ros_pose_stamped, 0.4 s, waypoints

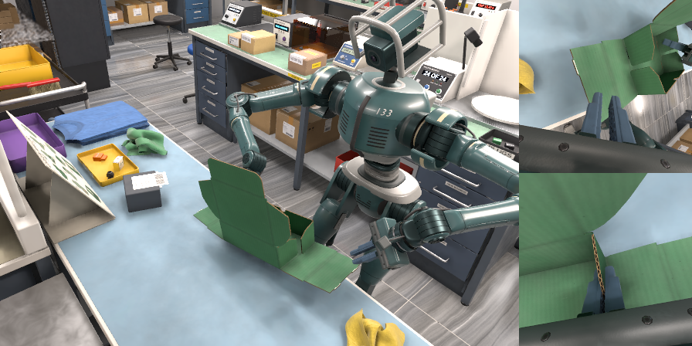R 542 -125 888, 61 23 -76, 11 -97 -20, 2. L 446 265 999, 25 -59 -76, -43 -78 46, 11. Base. Camera 1119 633 1726, -56 -62 -56, -76 65 4
right_pose: {position: {x: 0.5421, y: -0.1246, z: 0.8882}, orientation: {x: -0.938, y: -0.018, z: -0.326, w: 0.115}}
right_gripper: {position: 0.0023}
left_pose: {position: {x: 0.4458, y: 0.2650, z: 0.9994}, orientation: {x: 0.922, y: -0.175, z: 0.192, w: 0.285}}
left_gripper: {position: 0.0109}
base: {forward: 0.0000, left: 0.0000, turn_left: 0.000}

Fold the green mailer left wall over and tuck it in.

right_pose: {position: {x: 0.5434, y: -0.1276, z: 0.8794}, orientation: {x: -0.928, y: 0.000, z: -0.343, w: 0.146}}
right_gripper: {position: 0.0000}
left_pose: {position: {x: 0.4713, y: 0.2918, z: 0.9347}, orientation: {x: 0.910, y: -0.040, z: 0.237, w: 0.339}}
left_gripper: {position: 0.0000}
base: {forward: 0.0001, left: 0.0000, turn_left: 0.000}
